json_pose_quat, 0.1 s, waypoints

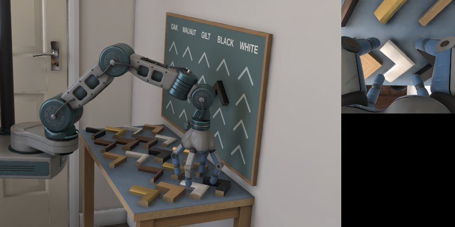R 623 -225 47, -3 2 -100, 89 -46 -3, 99, tips 0 -59 157, 58 0 157, 0 59 158, -58 0 157. Base. Camera 406 -1628 641, 9 96 -27, 100 -7 5
{"arm": {"position": [0.623, -0.225, 0.047], "rotation": [0.013, -0.855, -0.519, 0.007], "gripper": 0.099, "thumb": [0.000, -0.059, 0.157], "index": [0.058, 0.000, 0.157], "middle": [0.000, 0.059, 0.158], "ring": [-0.058, 0.000, 0.157]}, "base": [0.000, 0.000, 0.000]}

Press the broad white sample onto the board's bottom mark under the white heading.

{"arm": {"position": [0.621, -0.225, 0.021], "rotation": [0.010, -0.855, -0.518, 0.006], "middle": [0.000, 0.060, 0.158]}}
